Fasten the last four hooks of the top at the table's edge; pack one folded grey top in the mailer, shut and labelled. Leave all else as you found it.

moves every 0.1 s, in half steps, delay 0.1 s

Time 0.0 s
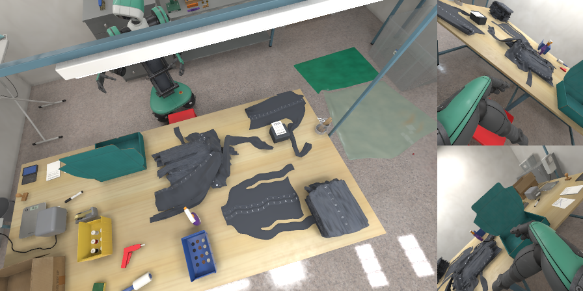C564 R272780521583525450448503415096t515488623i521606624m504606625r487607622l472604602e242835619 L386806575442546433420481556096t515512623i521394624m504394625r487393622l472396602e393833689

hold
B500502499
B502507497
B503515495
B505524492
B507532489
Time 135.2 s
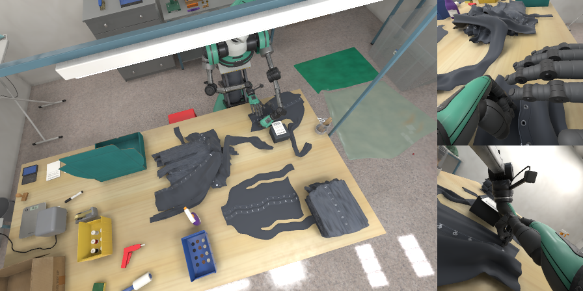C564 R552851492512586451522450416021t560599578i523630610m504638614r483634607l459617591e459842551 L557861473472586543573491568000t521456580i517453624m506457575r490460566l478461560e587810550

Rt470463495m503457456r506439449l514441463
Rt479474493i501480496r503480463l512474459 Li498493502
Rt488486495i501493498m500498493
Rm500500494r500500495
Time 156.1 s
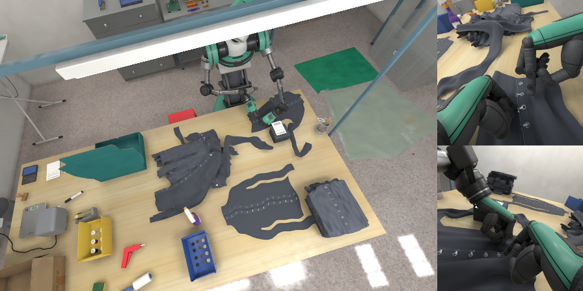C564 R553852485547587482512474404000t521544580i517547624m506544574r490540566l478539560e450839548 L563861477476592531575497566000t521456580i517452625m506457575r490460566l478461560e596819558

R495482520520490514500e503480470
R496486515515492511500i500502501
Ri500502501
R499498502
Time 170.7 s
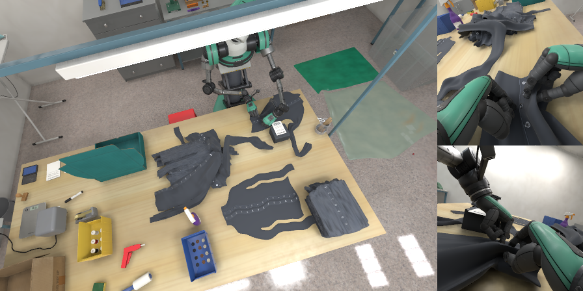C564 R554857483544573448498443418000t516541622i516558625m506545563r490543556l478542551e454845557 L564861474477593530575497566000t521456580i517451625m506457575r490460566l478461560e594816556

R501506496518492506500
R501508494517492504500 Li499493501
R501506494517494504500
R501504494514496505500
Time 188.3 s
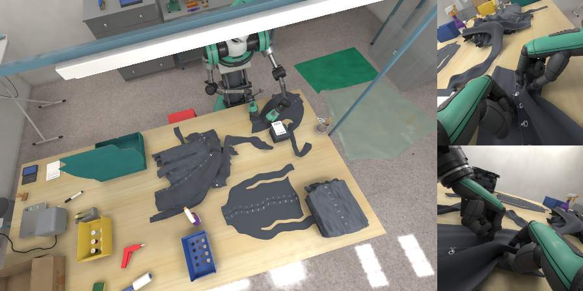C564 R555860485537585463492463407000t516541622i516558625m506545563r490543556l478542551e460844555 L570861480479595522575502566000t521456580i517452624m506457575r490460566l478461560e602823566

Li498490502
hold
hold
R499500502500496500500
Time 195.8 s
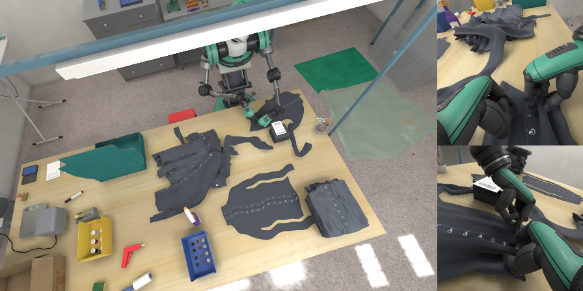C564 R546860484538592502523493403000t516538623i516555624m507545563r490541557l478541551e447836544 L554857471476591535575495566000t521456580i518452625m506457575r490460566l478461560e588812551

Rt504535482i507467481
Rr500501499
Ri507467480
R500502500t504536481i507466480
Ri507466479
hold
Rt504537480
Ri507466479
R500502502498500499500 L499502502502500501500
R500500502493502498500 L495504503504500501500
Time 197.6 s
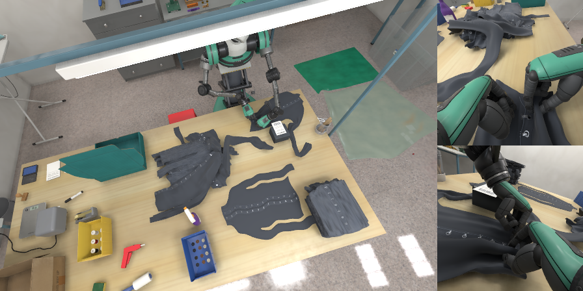C564 R546860484541590489520480404000t516538623i516555625m507545562r490543556l478542551e445838548 L552860473474588540575492566000t521456580i518452625m506457575r490460566l478461560e586812550

R500500502489502497500 L500506500
R500500502489502497500 L500506500i499500500
R500500502491502496500 L500508500
R500500500491500496500 L500508500i499499500
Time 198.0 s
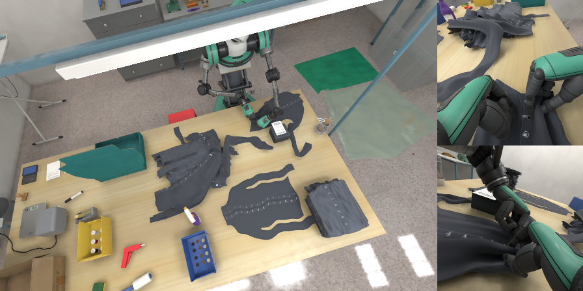C564 R546860484543588482519472406000t516538623i516555625m507545562r490543556l478542551e444839550 L552861473474588540575492565000t521456580i517453624m506457575r490460566l478461560e585811550

R501500498491496496500 Li499498501
R501500496491492498500 L502508501
R501502496493490498500
R501500494493490498500 Li499496501
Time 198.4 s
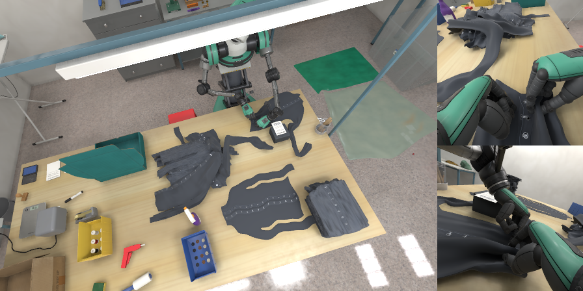C564 R546860483546586478521466408000t516538623i516555625m507545562r490543556l478542551e443840552 L551861473474588540575492566000t521456580i518454624m506457575r490460566l478461560e585811550

R502502493493490498500
R502500493493488498500 Li499496501
R502500493495488497500 Li499498501
R501500494495490497500i508465478
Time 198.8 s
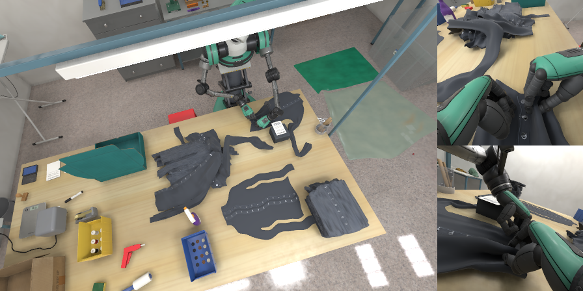C564 R547860482549585478526462411000t516538623i516555625m507545562r490543556l478542551e440839551 L551861473474588540575492566000t521456580i517453624m506457575r490460566l478461560e585811550

R501502496495494497500
Li499495501
hold
Li499494502
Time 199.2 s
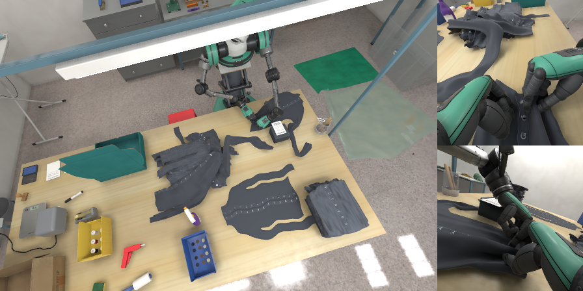C564 R547860482551583478530459414000t516538623i516555625m507545562r490543556l478542551e439838551 L551861473474588540575492566000t521456580i518454624m506457575r490460566l478461560e585811550

hold
L502502500
L502492500i499494502
L497488495500496500500
L489490488498490500500i499496501
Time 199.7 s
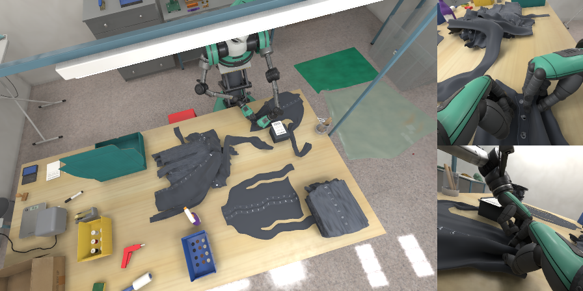C564 R547860482551583478530459414000t516538623i516555625m507545562r490543556l478542551e439838551 L552861473474588540575492565000t521456580i517451625m506457575r490460566l478461560e585811550

L484496483498486500500i500502499
L484502483498486500500i501504499
L488508486498488500500
L494512493
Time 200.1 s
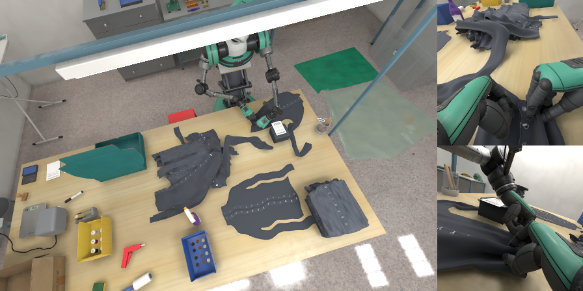C564 R547860482551583478530459414000t516538623i516555625m507545562r490543556l478542551e439838551 L549859470472588538571493571000t521456580i517452625m506457575r490460566l478461560e585812550

L498510500
L499506504
L498506509i499499500
L498504509
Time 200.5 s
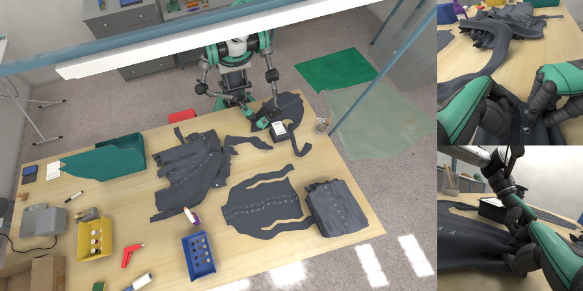C564 R547860482551583478530459414000t516538623i516555625m507545562r490543556l478542551e439838551 L548861469470588536568493573000t521456580i518453624m506457575r490460566l478461560e585813551

L498504511i499498501
L500504508
L500504508
hold
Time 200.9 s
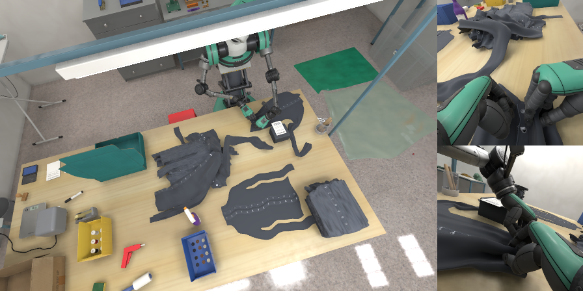C564 R547860482551583478530459414000t516538623i516555625m507545562r490543556l478542551e439838551 L548861470470588536568494573000t521456580i517453624m506457575r490460566l478461560e586815552

Li499498501
hold
hold
R501500498507496504500 L500506500i499498501
R503500497512494507500
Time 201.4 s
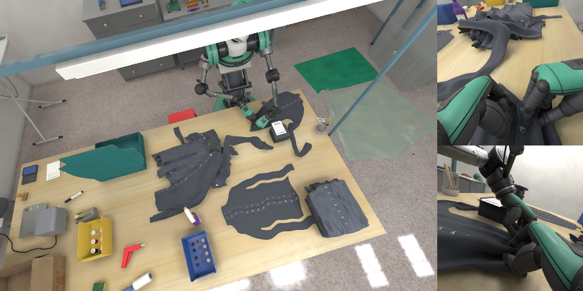C564 R547860482551583478530459414000t516538623i516555625m507545562r490543556l478542551e439838551 L548861471470588536568494573000t521456580i517452624m506457575r490460566l478461560e586816553

R503502495517492510500e498470459 L501506498
R501502496517492510500
R501502496517492510500 L503504497i499496501
R501502496517492510500 L501504498
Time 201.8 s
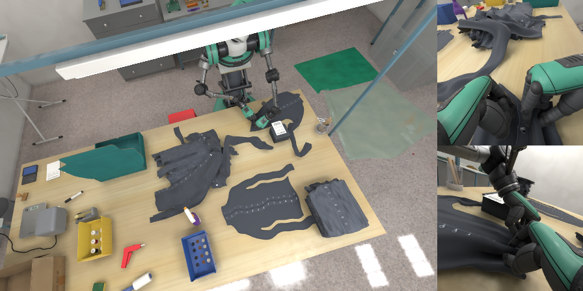C564 R547860481547587489536469412000t516538623i516555625m507545562r490543556l478542551e439833544 L548861470470588536568494573000t521456580i517454624m506457575r490460566l478461560e586815552

R501502496517492510500 L503504497
R501502496517492510500 L503504495i499495502
R503502495517492510500
R503502495515492509500 Li499494502
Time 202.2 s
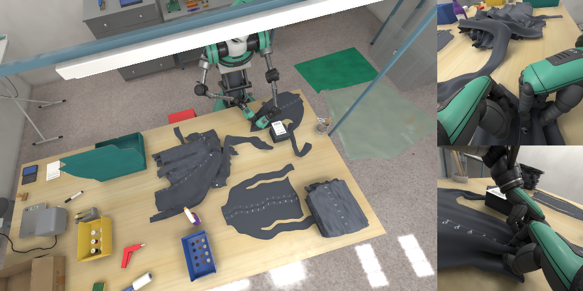C564 R547860481542591501542482411000t516538623i516555625m507545562r490543556l478542551e440829538 L548861470470588536568493573000t521456580i518454624m506457575r490460566l478461560e585814551

R501502498510494506500 L501504498
Li499494502
Li499494502
hold
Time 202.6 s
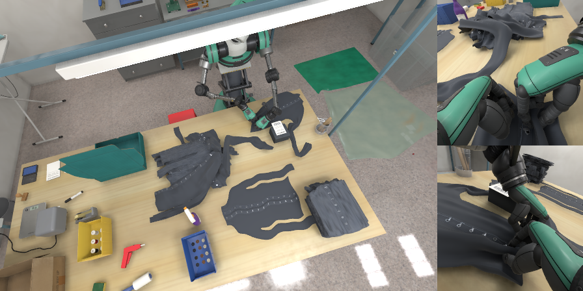C564 R547860481538592509546490412000t516538623i516555625m507545562r490543556l478542551e442826535 L548861469470588536568493573000t521456580i517453624m506457575r490460566l478461560e585813551

hold
L499504504i498494502
R500502500498500499500 L500504508
R500500500498502499500 L498506511
L498506511i499495501
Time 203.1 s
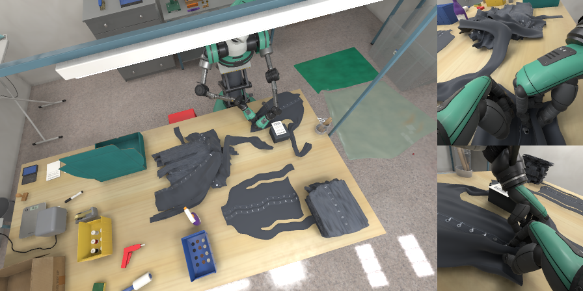C564 R547860481538592509546489412000t516538623i516555625m507545562r490543556l478542551e442826535 L548861470470588536568494573000t521456580i517451625m506457575r490460566l478461560e585814551

Li499496501
hold
hold
R500500498500496500500 Li499497501
R500502498500492500500
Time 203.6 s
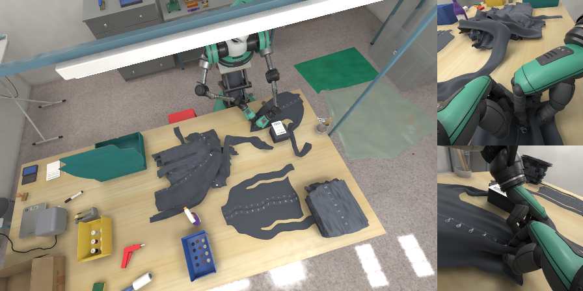C564 R547860481538592508545489411000t516538623i516555625m507545562r490543556l478542551e442827536 L548861471470588535568494573000t521456580i517451625m506457575r490460566l478461560e586816552

R500502498498490500500 Li499498501
R500502498500490500500
R500502498500490500500 Li499499500
R500502498500490500500
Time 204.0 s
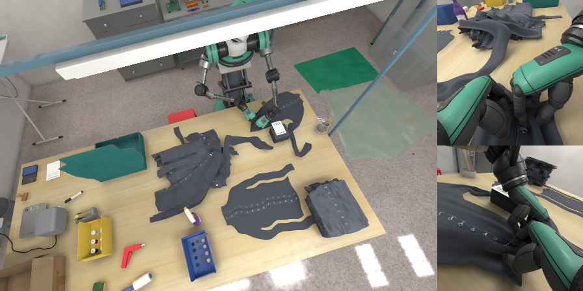C564 R547860481538592510550489414000t516538623i516555625m507545562r490543556l478542551e441825535 L548861471470588535568494573000t521456580i517450625m506457575r490460566l478461560e586816552

R500502498500490500500
R500502498500490500500 Li500501500
R500502498500488500500
R500502498500490500500
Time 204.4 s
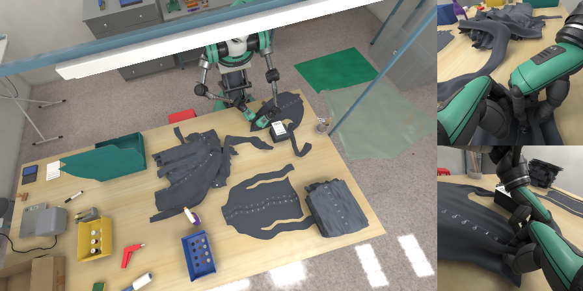C564 R547860481537592512556489418000t517538623i516555625m507545562r490543556l478542551e441824534 L548861471470588535568494573000t521456580i517450625m506457575r490460566l478461560e586816552

R500502498500494500500
hold
Li500501500
hold
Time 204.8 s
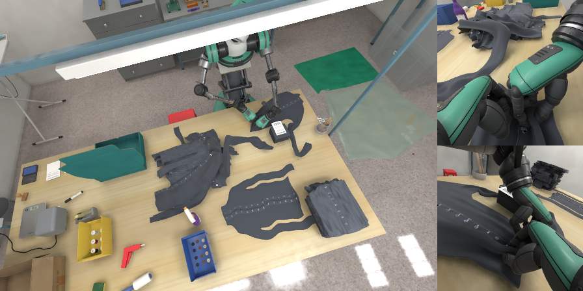C564 R547860480537592514559488420000t517538623i516555625m507545562r490543556l478542551e440823533 L548861471470588536568494573000t521456580i517452624m506457575r490460566l478461560e586816552

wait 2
R500502500494502499500e494498501
R500500500487506497500
R499500502485508496500
R499500504484510494500
R500500502484510494500
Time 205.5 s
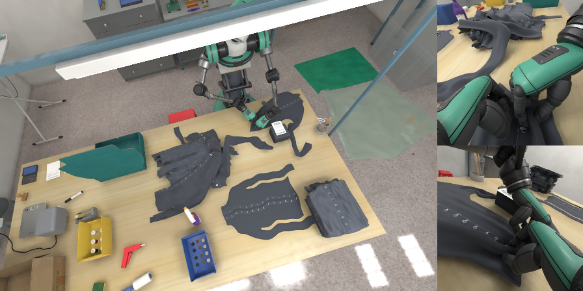C564 R547860480539592507557482420000t517538623i516555625m507545562r490543556l478542551e439824535 L548861471470588536568494573000t521456580i517452624m506457575r490460566l478461560e586816552

R500498502482510494500
R500498502483508496500 Li500499500
R501498504483508496500
R501498504483508496500
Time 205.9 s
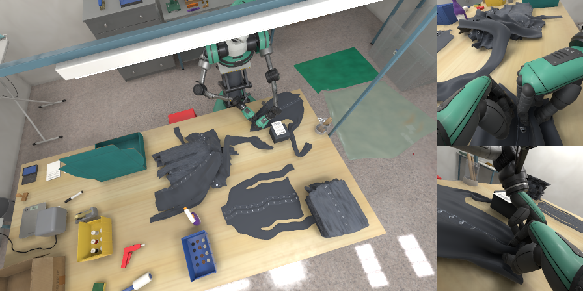C564 R547860480542591494551471419000t517538623i516555625m507545562r490543556l478542551e438828539 L548861471470588536568494573000t521456580i517453624m506457575r490460566l478461560e586816552

R501498504483510496500 Li500501500
R501496504483510496500 Li500502499
R500496502483508496500e502520524
R500498502481508496500
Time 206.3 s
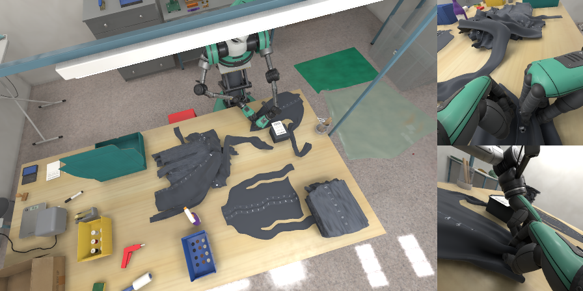C564 R547859481543589482546462420000t516539623i516555625m507545562r490543556l478542551e438833545 L548861471470588536568494573000t521456580i517453624m506457575r490460566l478461560e586816552

R500498502483508496500
R501500504489506498500 Li500501500
Li500502499
Li500503499
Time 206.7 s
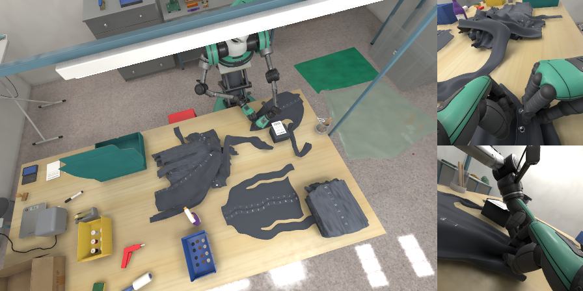C564 R547859481544585470541452423000t516539623i516555625m507545562r490543556l478542551e439837549 L548861471470588536568494573000t521456580i518455623m506457575r490460566l478461560e586816552

hold
R500500500 L500502502i500502499
Li500502499
hold
R500498500 Li500501499
Li500501499
